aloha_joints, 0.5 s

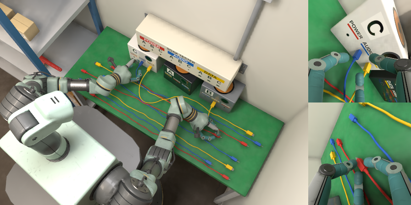R joints 25 -7 -19 54 -17 -109 -41, 515 -261 18, 17 -80 -57, -11 56 -82, 19, tips 0 -14 147, 17 8 146, -18 8 147. L joints 15 38 -53 102 -8 -59 -87, 534 240 74, 87 1 -50, 50 1 87, 43, tips 0 29 146, 27 -15 146, -25 -15 146. Torso joints 485. Base. Camera 60 -323 1372, 27 26 -93, 63 -77 -3
[0.261, 0.672, -0.926, 1.775, -0.140, -1.028, -1.522, 0.31, 0.000, 0.029, 0.146, 0.027, -0.015, 0.146, -0.025, -0.015, 0.146, 0.437, -0.121, -0.328, 0.936, -0.301, -1.906, -0.717, 0.13, 0.000, -0.014, 0.147, 0.017, 0.008, 0.146, -0.018, 0.008, 0.147, 0.485, 0.000, 0.000, 0.000]

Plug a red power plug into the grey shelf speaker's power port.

[0.215, 0.704, -0.911, 1.876, -0.124, -1.094, -1.515, 0.31, 0.000, 0.030, 0.146, 0.027, -0.016, 0.146, -0.026, -0.015, 0.146, 0.445, -0.119, -0.328, 0.907, -0.302, -1.898, -0.710, 0.00, 0.000, -0.006, 0.147, 0.010, 0.005, 0.147, -0.008, 0.005, 0.147, 0.485, 0.000, 0.000, 0.000]
